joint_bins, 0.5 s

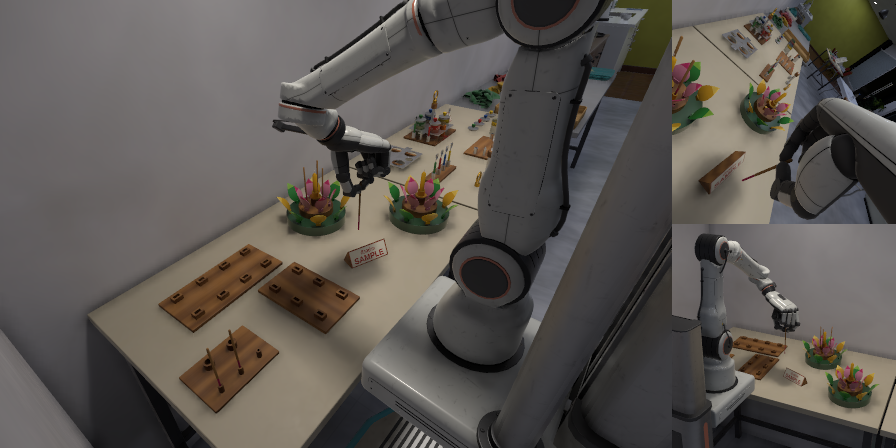R joints -3 -3 125 -70 93 81, 420 -132 244, -18 -8 -98, -3 -100 9, 0, tips 25 53 154, 26 76 156, 10 62 94, -14 59 84, -31 58 76. Torso joints 551. Base. Camera -41 508 698, 53 -62 -57, -76 -65 -1

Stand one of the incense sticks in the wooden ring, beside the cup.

194 170 79 126 141 122 0 128 128 128 128 128 128 128 128 128 128 128 128 128 128 128 128 128 128 128
